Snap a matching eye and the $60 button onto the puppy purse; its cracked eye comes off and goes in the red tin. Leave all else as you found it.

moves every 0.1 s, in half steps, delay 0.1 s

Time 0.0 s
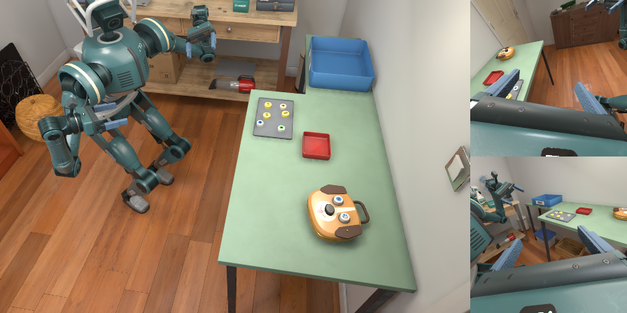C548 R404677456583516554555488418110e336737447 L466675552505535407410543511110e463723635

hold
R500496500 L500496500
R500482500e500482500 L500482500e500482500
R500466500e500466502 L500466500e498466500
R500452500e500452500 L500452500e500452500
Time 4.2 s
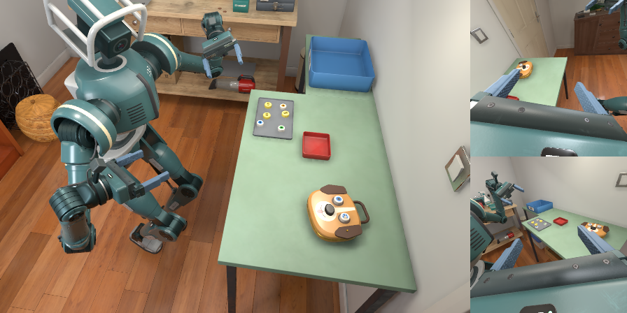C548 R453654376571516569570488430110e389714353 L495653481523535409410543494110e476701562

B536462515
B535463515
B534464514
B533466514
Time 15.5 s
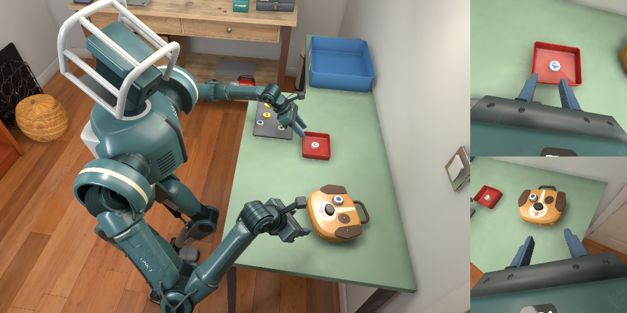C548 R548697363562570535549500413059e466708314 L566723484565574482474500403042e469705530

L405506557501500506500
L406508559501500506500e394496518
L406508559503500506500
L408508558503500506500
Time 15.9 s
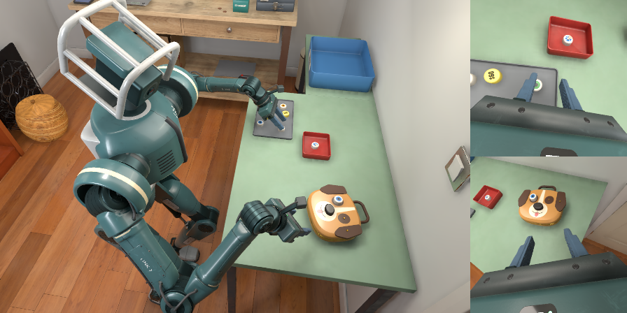C548 R548697363562570535549500413059e466708314 L547724496563576483474500404045e447703535

L409508556501500506500
L415508553501500506500
L432508545
L454506531503500504500
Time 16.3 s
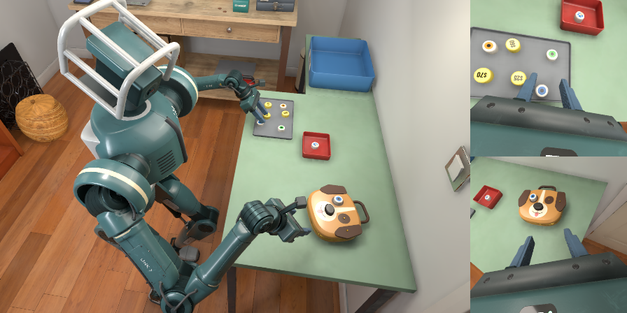C548 R548697363562570535549500413059e466708314 L530725506560578483474500404045e427705530

L476504516
L491502505500500502500
hold
hold
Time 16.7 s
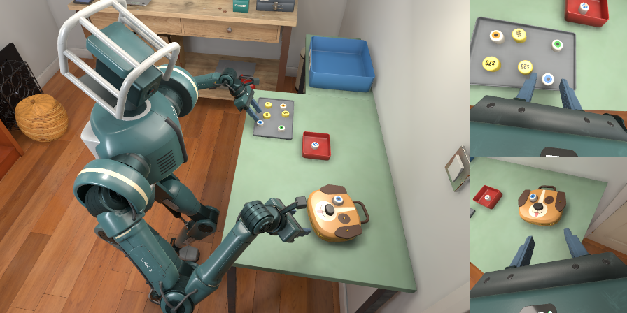C548 R548697363562570535549500413059e466708314 L527725508560579484474500404045e424705528

L510510497500500500497
L517520493500500500494
R500500500 L521530493
L517534493
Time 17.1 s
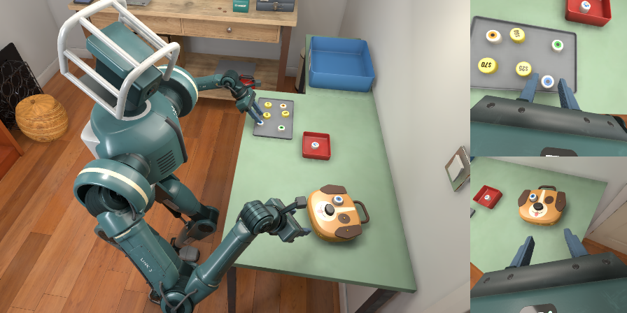C548 R548697363562570535549500413059e466708314 L529729507559579484473500404039e426706529

L510532497
L504526499
L500516500
L500506500
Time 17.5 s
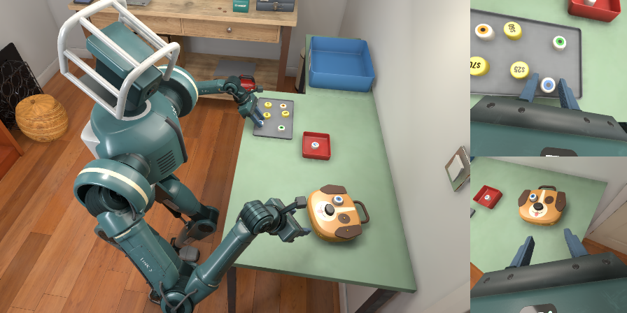C548 R548697363562570535549500413059e466708314 L531735507559579484473500404039e426707528

hold
L500500500500500500461
hold
hold
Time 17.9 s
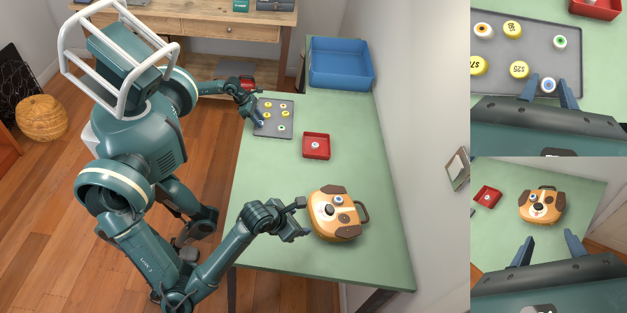C548 R548697363562570535549500413059e466708314 L531735507559579484473500404030e426707528

hold
hold
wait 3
L500480498
L504460489
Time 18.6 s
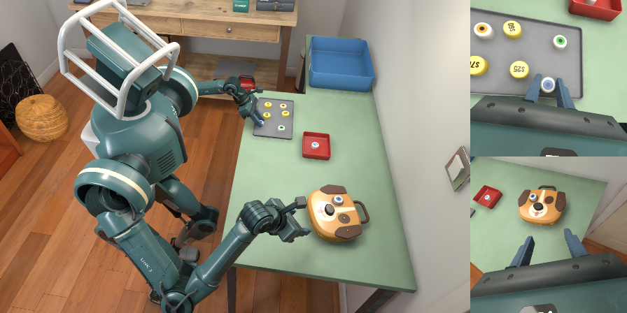C548 R548697363562570535549500413059e466708314 L531735507559579484474500404028e426707528

L518458461500504500500
L534468428500508502500
L543476407500510502500
L544480400500512500500
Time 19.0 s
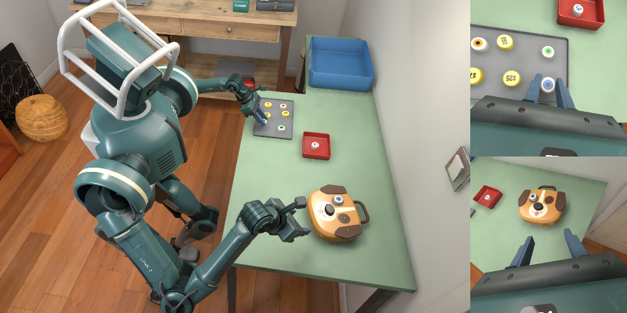C548 R548697363562570535549500413059e466708314 L536727496558579482470500405028e440705533

L543482398500512498500
L545482398498510498500
L546482400498510500500
L544484404498510500500
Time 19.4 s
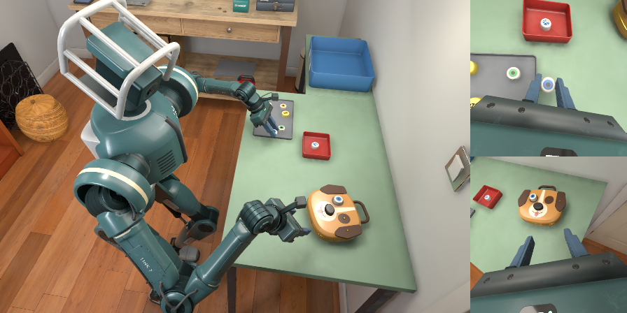C548 R548697363562570535549500413059e466708314 L545723475557579477463500407028e463701534

L544484402500512500500
L545482398500512500500
L547480394498512500500
L545482396498512498500e585530404
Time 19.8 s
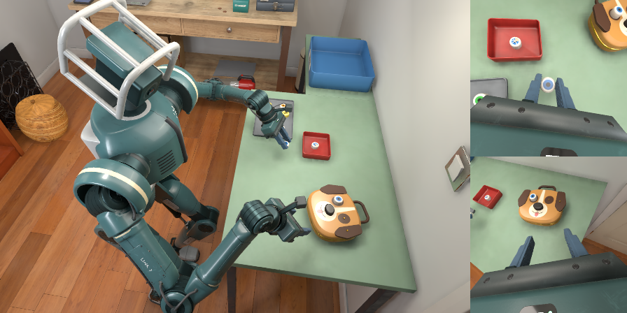C548 R548697363562570535549500413059e466708314 L554720454555579473456500410028e484707520

L545482398500510498500
L545482398500510500500
L545482396500512500500
L545484396498512498500
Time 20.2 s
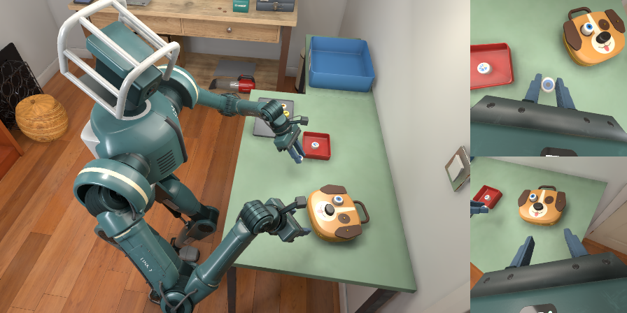C548 R548697363562570535549500413059e466708314 L564716433552579469449500414028e500709501

L545488398498510498500
L545494398498510500500
L547500398500510500500
L547506398500510498500
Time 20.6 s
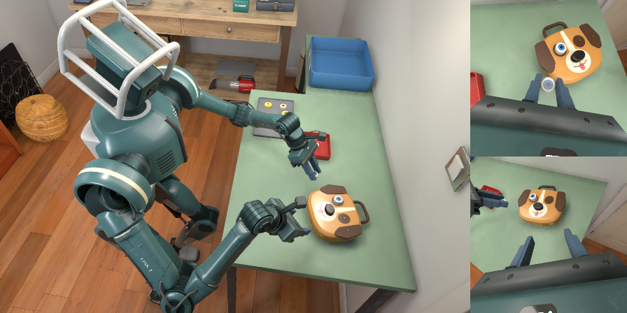C548 R548697363562570535549500413059e466708314 L574714411550579465442500418028e510705482

L544514402498510498500
L541518409498510500500
L533518426498508500500e510484432
L524514448498506498500
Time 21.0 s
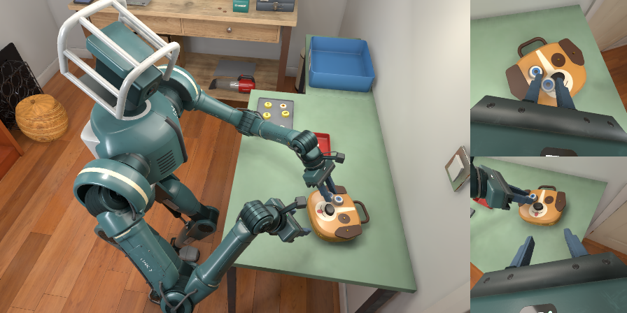C548 R548697363562570535549500413059e466708314 L582717393547579462437500422028e514701469

L512508474
hold
hold
hold
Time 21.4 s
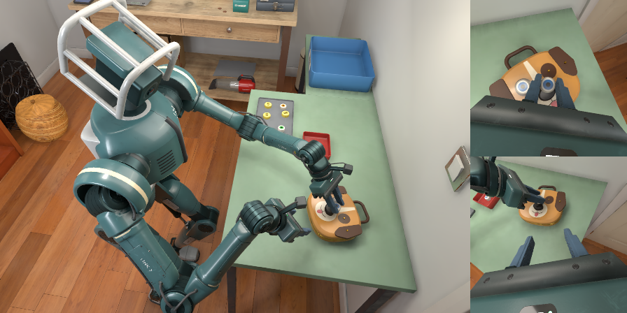C548 R548697363562570535549500413059e466708314 L585718386547579460435500424028e514700463

hold
hold
L515502490
L527506478
L534508469
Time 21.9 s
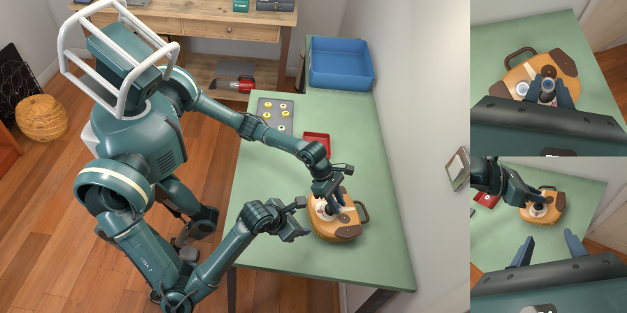C548 R548697363562570535549500413059e466708314 L587719384547579460435500424028e515698460

L532512471
L522514483
L509516493
L502514500
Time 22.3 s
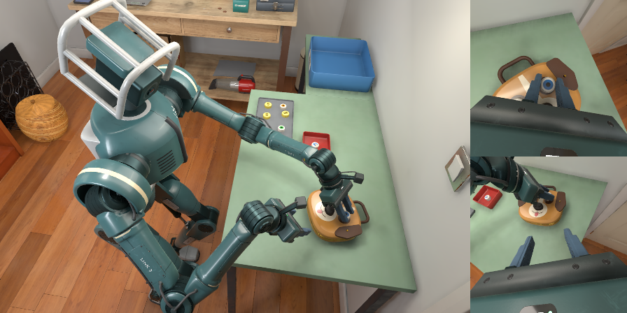C548 R548697363562570535549500413059e466708314 L592722380547579460435500424028e516695455

L500514500
L500516500
L500518500
L498522500
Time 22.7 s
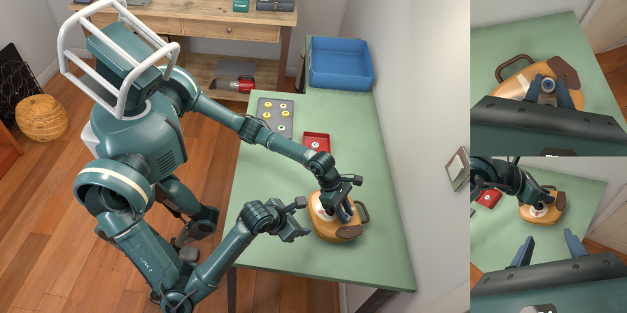C548 R548696363562570535549500413059e466708314 L592724380547578460435500424028e515696455

L498530500
L498532500
hold
hold
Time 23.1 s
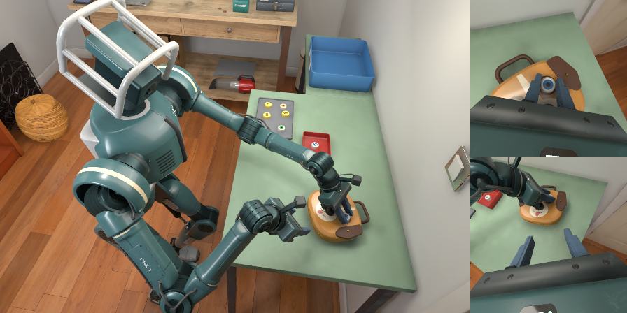C548 R547696363562570535549500413059e466708314 L592724380549577459435500424028e515696455

L498518500
L498508500
L498500500
L498496500
hold
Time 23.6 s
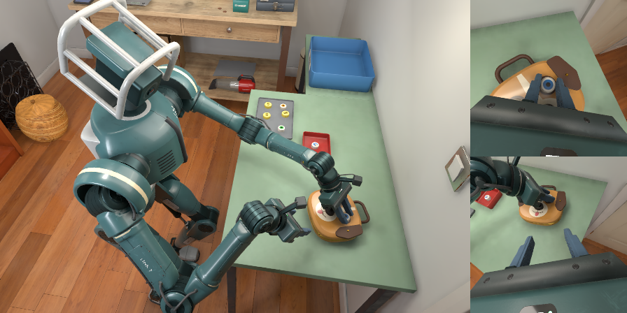C548 R548697363562570535549500413059e466708314 L592724380547578460435500424028e515696455

L500494500
hold
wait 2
L500500500
hold
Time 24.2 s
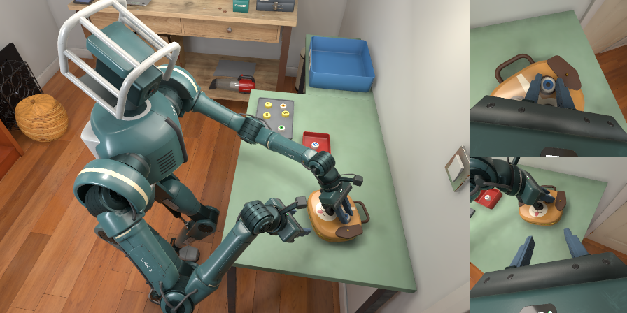C548 R548697363562570535549500413059e466708314 L592724380547579460435500424028e516695455

hold
hold
L498498500500500500510
L498498500500500500509
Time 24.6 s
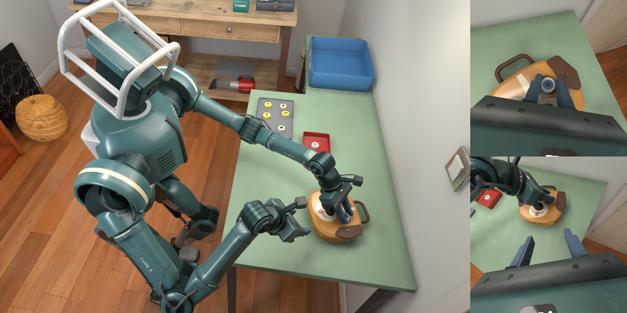C548 R548697363562570535549500413059e466708314 L592724380547579460435500424033e516695455

hold
hold
hold
L499488504
L493468509
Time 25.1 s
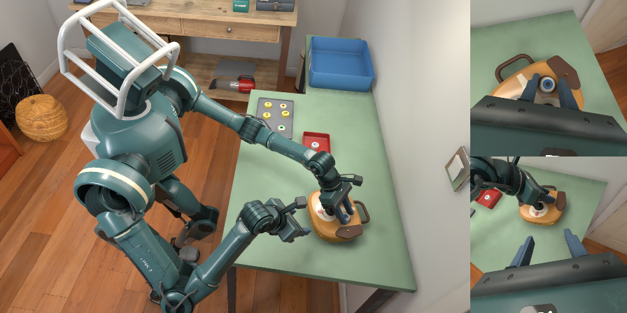C548 R548697363562570535549500413059e466708314 L592723380547579460435500424037e516695455

L486458530
L481466560500498500503
L477484586500496500500
L474500599498496498500
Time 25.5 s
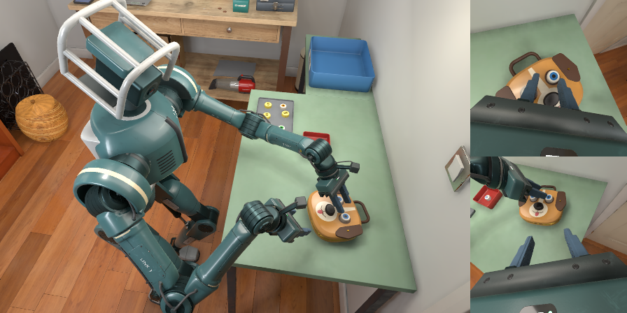C548 R548697363562570535549500413059e466708314 L588716391548578461436500423037e516698466

L473506603
L473508605500496500504e469532590
L475508605500496500500e464528586
L475510605500496498500
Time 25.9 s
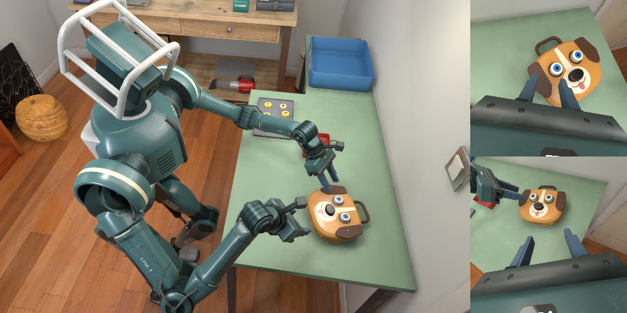C548 R548697363562570535549500413059e466708314 L583717413550577461438500421041e510705485

L475510605
L473508605500496500500
L473508605498496500500
L475508605498496498503
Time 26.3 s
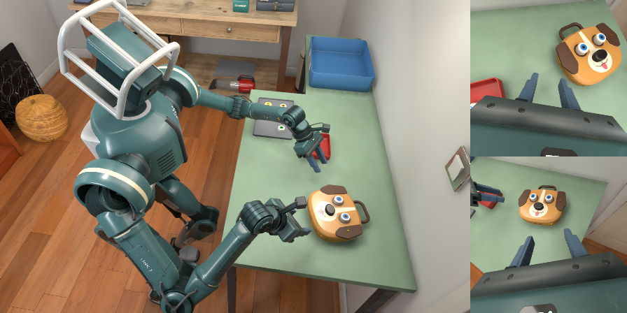C548 R548697363562570535549500413059e466708314 L577719435552576462441500420041e500706504

L475508605
L475508603500498498500
L475508603500496498500e434480575
L475508603e432474571
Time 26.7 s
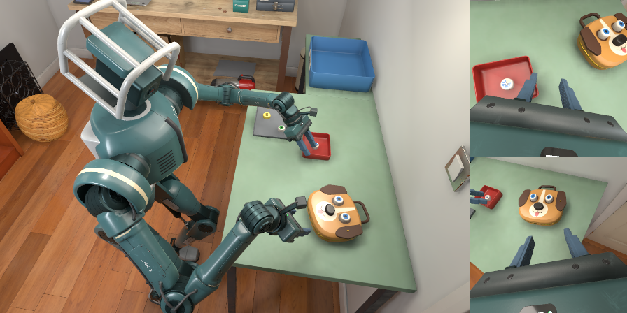C548 R548697363562570535549500413059e466708314 L572720457554575462442500418044e487703522

L475506603498496500500e432464569
L475506605498496500503e429456565
L475508603500496498500
L475508603500496498500
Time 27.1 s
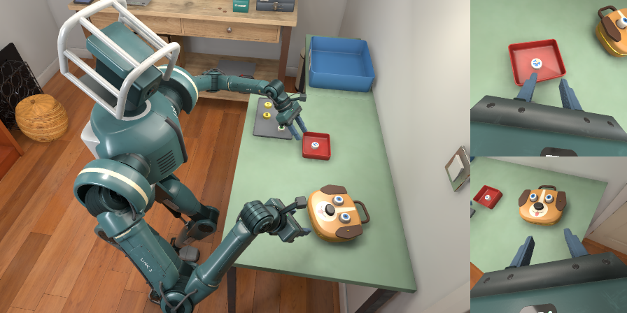C548 R548697363562570535549500413059e466708314 L567722479556574463445500417047e472694535

L475506603e433466536
L475506603500496498500e436492518
L475508603e438516505
L475508603498496498500e447524496
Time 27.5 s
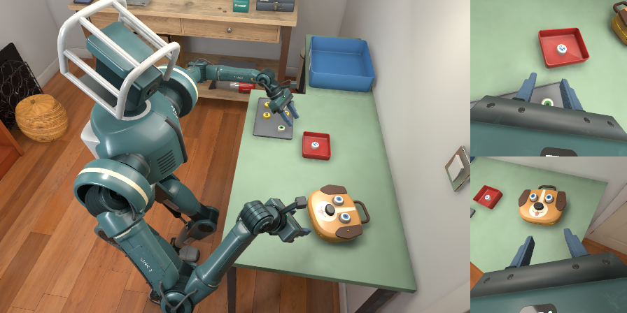C548 R548697363562570535549500413059e466708314 L562722501558573464447500415047e458691540

L477508601498496500503e454526493
L476510597500496500500e465520493
L480510580500496500500
L487506559
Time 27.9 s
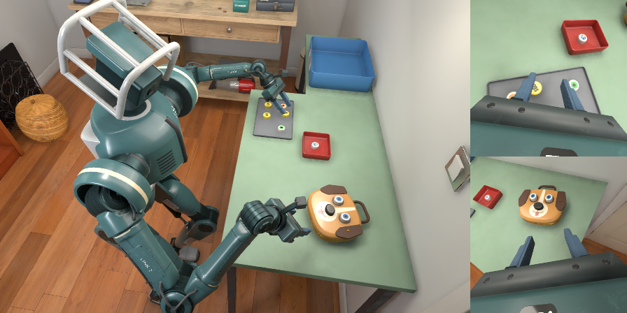C548 R548697363562570535549500413059e466708314 L557724520559573465449500414050e450695539

L493504533
hold
L498502502
hold
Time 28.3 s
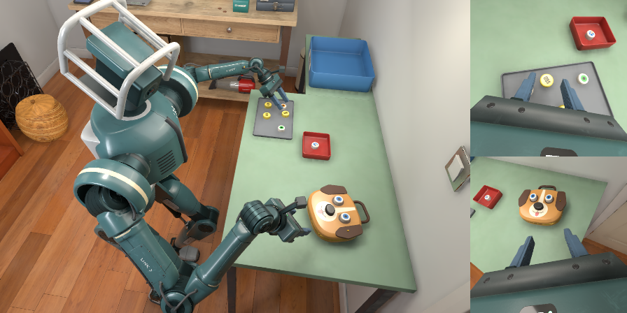C548 R548697363562570535549500413059e466708314 L556724525559573465449500414050e450696539

L500502500500500500496
L506510497
L515520492500500500497
L519530489
L519538491
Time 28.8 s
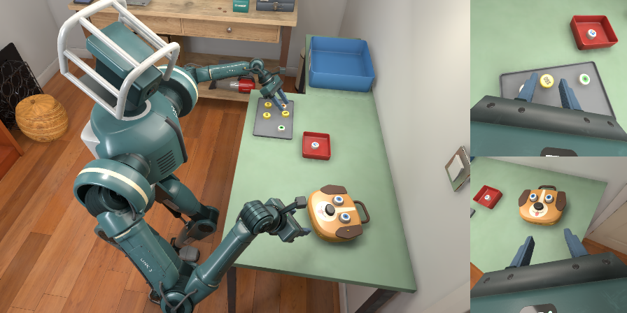C548 R548697363562570535549500413059e466708314 L558727523559573465449500414043e451696539

L513538494500500498500
L506532497
L500520498
L500508500
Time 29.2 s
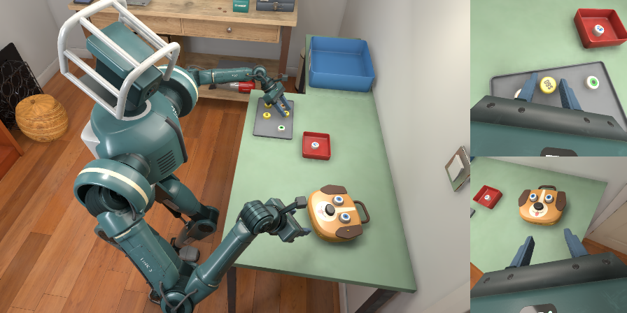C548 R548697363562570535549500413059e466708314 L560734522560572465449500414043e452698538

hold
L500500500500500500460
L500500500500500500460
L500500500500500500460
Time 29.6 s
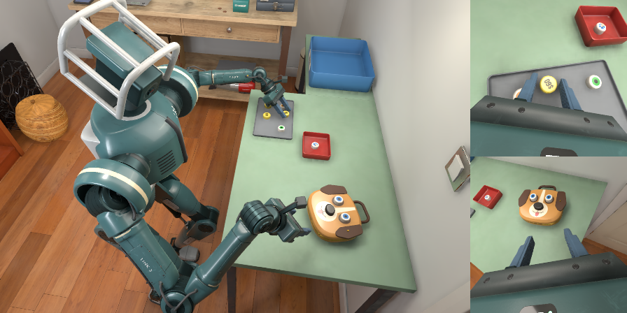C548 R548697363562570535549500413059e466708314 L560735522560572465449500414036e452698537

hold
hold
hold
L500480498
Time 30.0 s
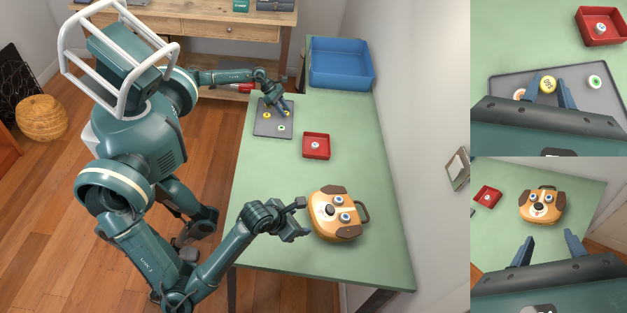C548 R548697363562570535549500413059e466708314 L560735522560572465449500414032e452698537

L501464492
L506460461500502500500
L513468427
L516476405500504500500
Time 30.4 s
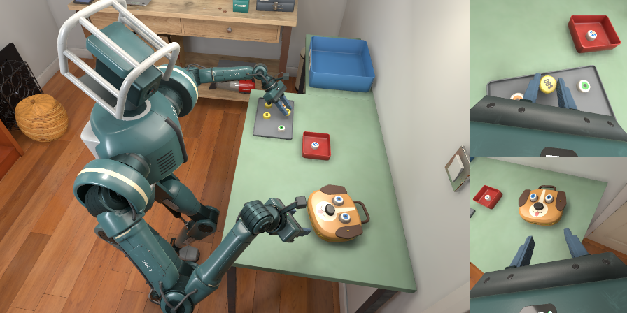C548 R548697363562570535549500413059e466708314 L561728514559572465449500414032e454695539

L517480396500506500500
L516484394500506500500
L517484396500506500500e552490494
L519484396498506500500e556504485
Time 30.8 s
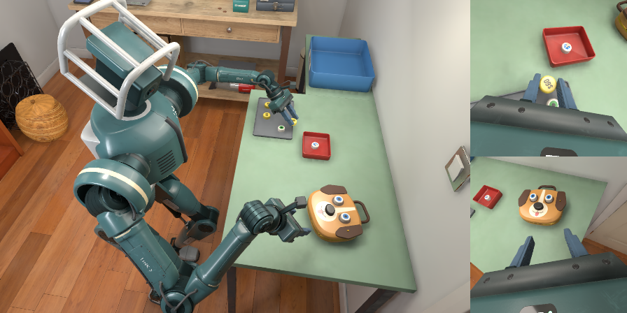C548 R548697363562570535549500413059e466708314 L565724493558573463445501416032e463691539

L518484394498506500500e561520473
L518484394500506500500e563534462
L518484394500506500500
L516484394500506500500
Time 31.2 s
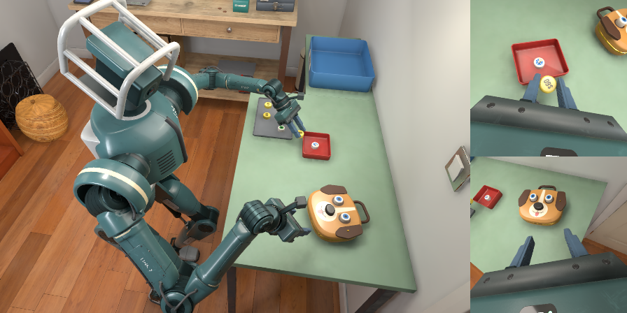C548 R548697363562570535549500413059e466708314 L569721470556573460442500419032e477697532

L516484394500506500500
L518484394
L519484396500504498500
L519484396500506498500
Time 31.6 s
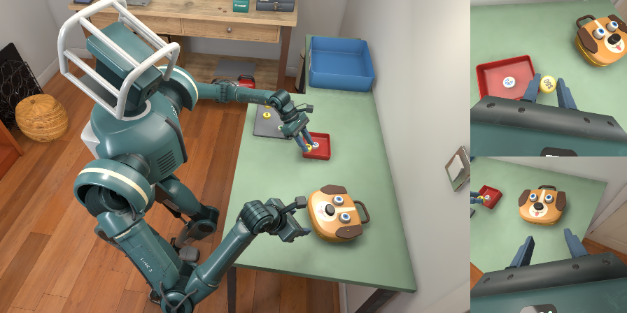C548 R548697363562570535549500413059e466708314 L573718448555572458439500421032e491704518

L517484396498506500500
L518486394498506500500
L518486394500506500500
L516488394500506500500
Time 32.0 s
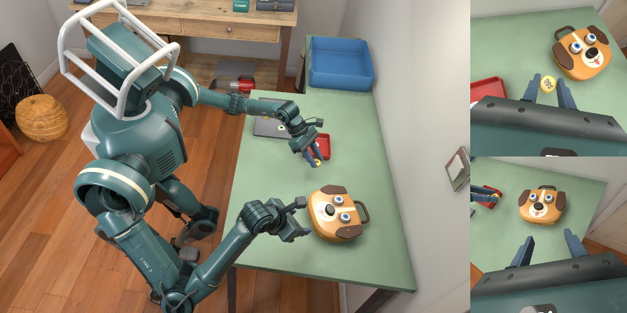C548 R548697363562570535549500413059e466708314 L576715426552572455435500424032e502706501

L516488394500504500500e539498411
L518494394500504500500e535496410
L518498394500506500500e529492413
L518506394500506498500
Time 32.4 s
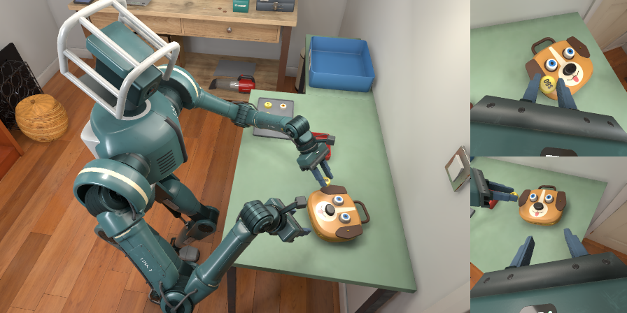C548 R548697363562570535549500413059e466708314 L580713403551573454433500426032e510705482

L519510396500506498500
L517514400
L517516409498504500500
L511514427498504500500
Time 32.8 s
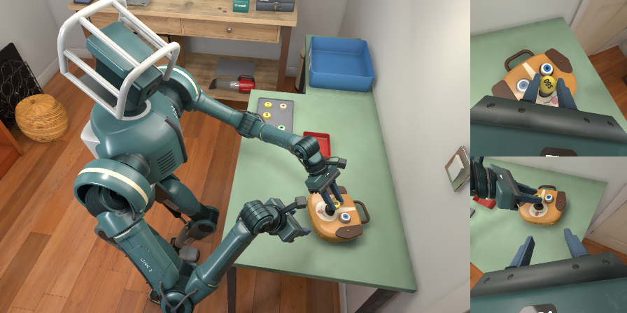C548 R548697363562570535549500413059e466708314 L584716382549573452430500429032e514701465

L509512450
L505506477
L503502493
hold
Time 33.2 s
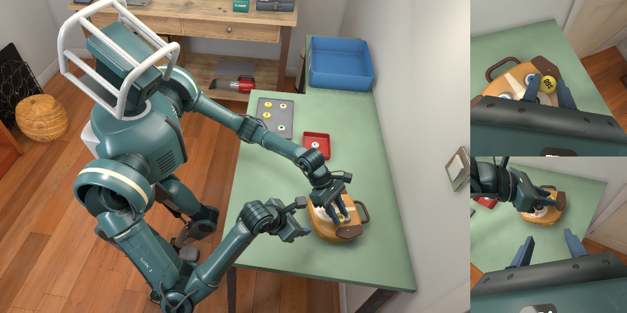C548 R548697363562570535549500413059e466708314 L585718375549572451429500429032e514699459

hold
L512502488
L525504476
L531506467
L531508467
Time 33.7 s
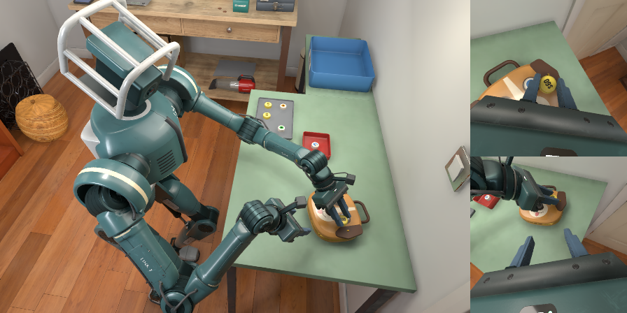C548 R548697363562570535549500413059e466708314 L587718373549572451429500429032e515697456

L521514479
L509518491
L502518500
L500514500
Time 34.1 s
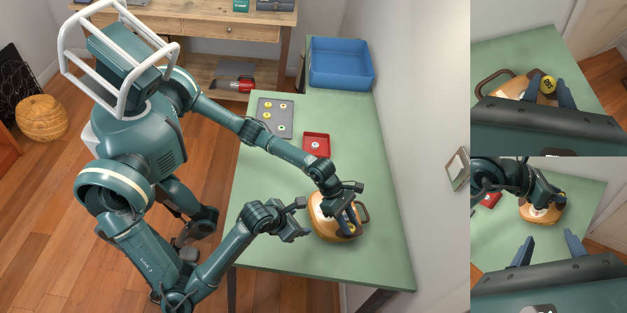C548 R548697363562570535549500413059e466708314 L592721368549572451429500429032e515694450

L500514500
L500518500
L500522500
L500530500
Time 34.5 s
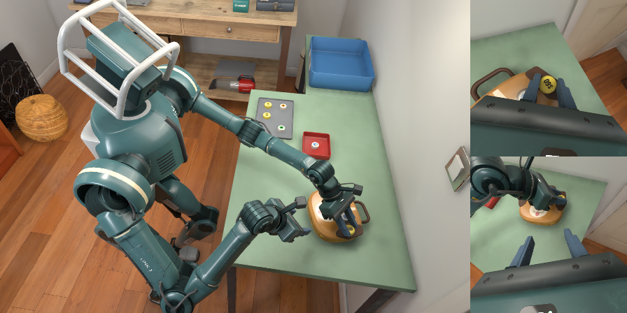C548 R548696363562570535549500413059e466708314 L592723368549572451429500429032e515695450

L500530500
hold
hold
L500518500
L500506502
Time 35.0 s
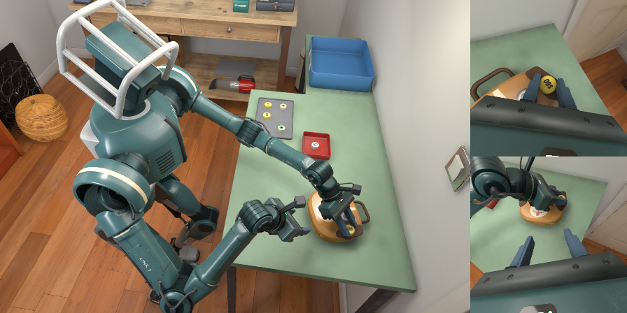C548 R547696363562570535549500413059e466708314 L592723368550571450429500429032e515695450

L500500502
L500496500
L500494500
hold
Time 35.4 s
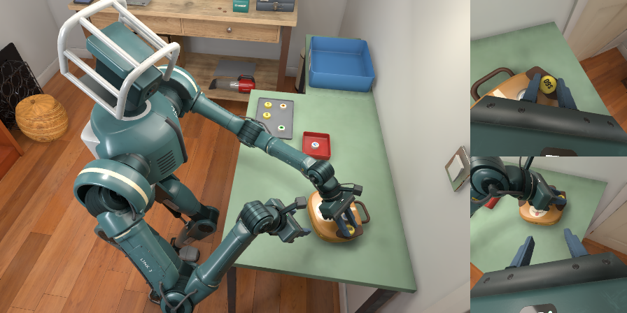C548 R548697362562570535549500413059e466708314 L592723368549572451429500429032e515694450

hold
hold
L500496500500500500510
L500498500500500500509
